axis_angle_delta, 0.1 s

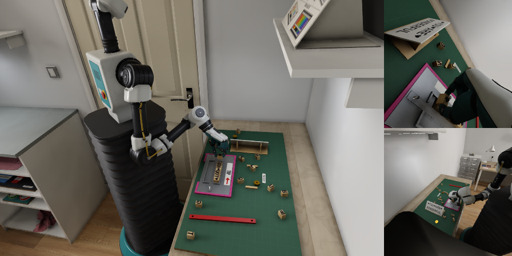R 261 -370 74, -26 -23 -94, 65 -76 1, 9, tips 16 30 124, 16 64 125, 7 45 63, -10 43 56, -22 42 51. Base. Camera -336 -1053 789, 47 71 -52, 80 -59 -9

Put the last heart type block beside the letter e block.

position: -0.1 0.1 -0.9; rotation: 0.13 -0.06 -0.99 0.5; gripper: 0.0; thumb: 0.1 1.1 -0.3; index: 0.1 -1.1 -0.3; middle: 0.0 0.0 0.1; ring: 0.0 0.0 0.0; little: 0.1 0.0 0.1
